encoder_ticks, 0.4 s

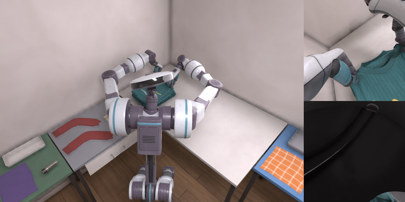R joints 108 31 -74 68 128 -103 -95, 742 -111 115, -20 17 -96, -71 65 26, 0, tips 19 45 153, 28 63 155, 6 63 155. L joints 116 25 -82 71 82 -73 3, 890 42 115, -20 19 -96, -71 65 28, 0, tips 19 -44 154, 25 -64 155, 7 -63 155. Torso joints 370. Base. Camera -788 -133 1292, 74 10 -66, 9 -99 -5
3277,2403,1204,2821,3504,877,971,0,19,45,153,28,63,155,6,63,155,3372,2330,1116,2854,2983,1219,2085,0,19,-44,154,25,-64,155,7,-63,155,370,0,0,2048

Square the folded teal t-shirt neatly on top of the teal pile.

3273,2396,1210,2794,3518,860,960,0,24,72,143,29,44,147,6,56,150,3379,2306,1110,2817,2989,1194,2073,0,24,-73,143,29,-44,147,7,-54,150,370,0,0,2048
